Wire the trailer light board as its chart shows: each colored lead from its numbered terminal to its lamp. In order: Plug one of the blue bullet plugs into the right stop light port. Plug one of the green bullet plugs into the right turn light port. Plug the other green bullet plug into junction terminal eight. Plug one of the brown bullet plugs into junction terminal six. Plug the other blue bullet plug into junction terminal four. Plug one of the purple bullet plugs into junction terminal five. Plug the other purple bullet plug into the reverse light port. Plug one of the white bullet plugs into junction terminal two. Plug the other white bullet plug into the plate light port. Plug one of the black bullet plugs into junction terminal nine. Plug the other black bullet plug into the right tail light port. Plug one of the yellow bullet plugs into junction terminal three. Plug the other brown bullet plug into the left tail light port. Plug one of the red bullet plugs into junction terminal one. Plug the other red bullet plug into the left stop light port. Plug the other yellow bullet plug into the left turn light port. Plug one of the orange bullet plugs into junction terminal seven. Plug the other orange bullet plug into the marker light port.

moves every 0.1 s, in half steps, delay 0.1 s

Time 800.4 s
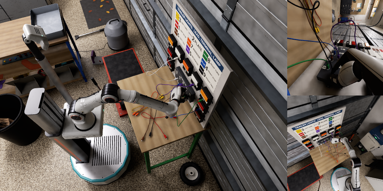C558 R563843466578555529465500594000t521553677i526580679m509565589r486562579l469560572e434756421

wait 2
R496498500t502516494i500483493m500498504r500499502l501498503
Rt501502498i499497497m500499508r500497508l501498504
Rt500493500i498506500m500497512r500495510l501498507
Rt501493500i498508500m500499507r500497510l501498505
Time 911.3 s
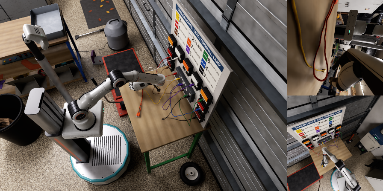C558 R453874524448550569420500440012t522542677i527593679m499558598r485557593l470556584e438776462

Rm500500495
Ri498499499m501500496
Ri498499499m501500497
Rm502500498
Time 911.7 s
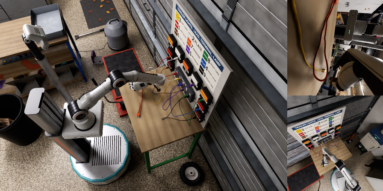C558 R453874524448550569420500440012t522542677i524592678m501557592r485557593l470555584e438776462

hold
R497502499i499499500m502500500
R497514499m502500500
R496526500500502500500m502500500
R496530500m502500500
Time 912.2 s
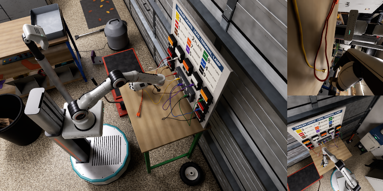C558 R453875525448550569420500440011t522542677i522592678m504557590r486557593l470555584e438777463

R496528497502502499500m502500500
R496522497m502500500
R496518497500502500500m502500500
R499512498
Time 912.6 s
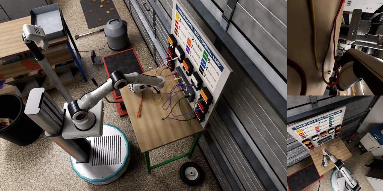C558 R453882525449550570419500441011t522542677i522591678m506557590r486557593l470555584e439781463

R499508498
hold
R497500499
hold
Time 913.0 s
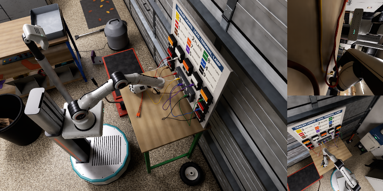C558 R453884525449550570419500442011t521542677i522591678m508557590r486557593l470555584e440782463

hold
R498500496t500505500i500496500m501505515
R498502496
Ri500495500
Rt500504500i501495500
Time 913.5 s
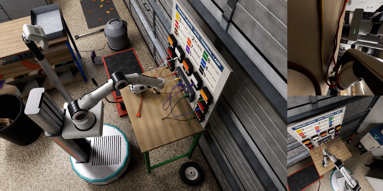C558 R453885525449550570419500442007t522546677i522588678m509561603r486557593l470555584e440782463

Rt500504500i501495500
Rt500504500i501495500
Rt500505500i500495500
Rt500505499i500495499
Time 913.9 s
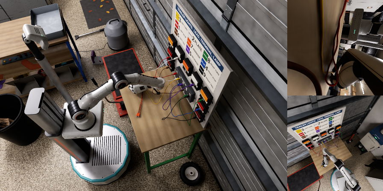C558 R453885525449550570419500442002t521549677i523583678m509562605r486557593l470555584e440782463

Rt501514496i502487496m500500496r500501497l500501497
Rt502522493i504479492r500500496l501500496
Rt502522493i504478492m500500495r500500496l501501496
Rt502521493m500500495r500500496l501501496
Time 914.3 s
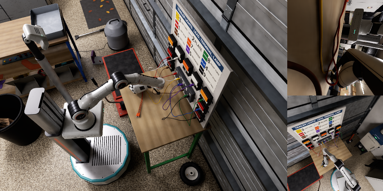C558 R453885525449550570419500442000t521552676i523581678m509562602r486557590l470556581e440782463

Rr500501496
Rm500500496r500501496l501501497
Rm500500496r500501496l500501497
hold
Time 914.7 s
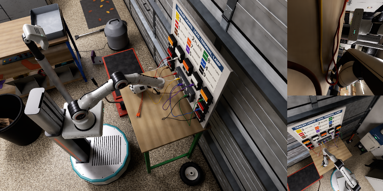C558 R453885525449550570419500442000t521553676i524581678m509562597r486558586l470557577e440782463

Ri503478492m500500496r500501496l500501497
Rm500500496l500501497
R497496499
R497482499t502521493m500501497r499502498l500501498
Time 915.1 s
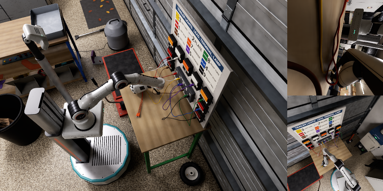C558 R453885525449550570419500442000t521553676i524581679m509562592r486558581l469559573e440782463

R498462501
R496440502502502499500
R495422504504506503500
R495408509506510504500
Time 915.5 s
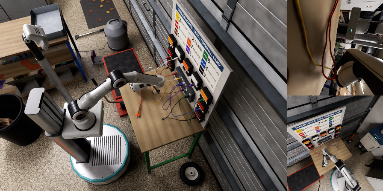C558 R453875526450550571418500443000t521553676i524581679m509563590r485560580l469560572e438777462

R495398513509514505500
R498392514510520506500
R504392513512526507500
R508398512512530507500
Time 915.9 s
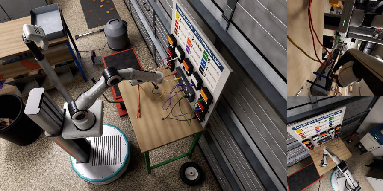C558 R453853529460545580411501455000t521553676i524581679m509563590r485560580l469560572e432762457

R507402510512534507500
R508408512512536506500
R511414510510536502500
R514422511507536501500
